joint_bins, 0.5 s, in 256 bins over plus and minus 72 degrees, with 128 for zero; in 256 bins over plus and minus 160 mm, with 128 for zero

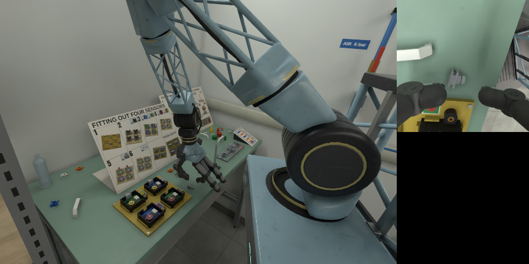R joints 7 48 -40 134 62 29 98, 345 -284 46, -15 5 -99, -94 30 16, 34, tips 0 -30 158, 30 125 157, 0 27 160, -30 125 157. Torso joints 633. Base. Camera 250 362 584, 12 -89 -43, -98 -17 8

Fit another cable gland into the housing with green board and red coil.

128 130 128 127 132 131 137 57 128 128 128 128 128 128 128 128 128 128 128 128 128 128 128 128
